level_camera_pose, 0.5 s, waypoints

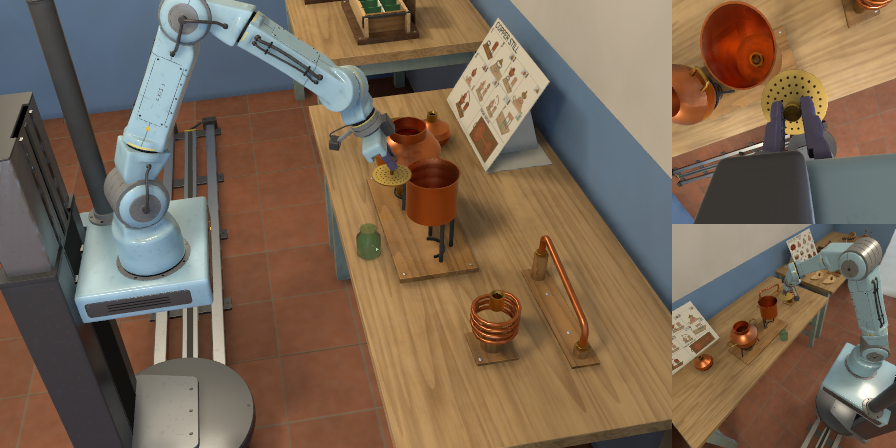R 69 867 1306, 49 87 -3, -4 -1 -100, 17. Base. Camera 1176, -3 62 78, 100 6 0
R517717577549587497496499400017 B500500500

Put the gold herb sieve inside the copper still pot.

R522720625548587503508499400009
